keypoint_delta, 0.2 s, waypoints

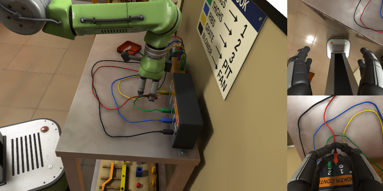R 58 460 506, -3 100 0, 14 1 99, 0, tips 18 -4 146, 18 5 147, -18 12 146, -18 -10 146. L -294 332 814, 0 100 0, 41 0 -91, 126, tips 18 74 147, 18 -74 147, -18 -74 147, -18 74 147. Base. Camera 539, 7 68 73, 99 -11 0

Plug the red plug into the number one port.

R514515505504500500500500500t500528480i500459468m500461474r500540471 L500499500 B500500500
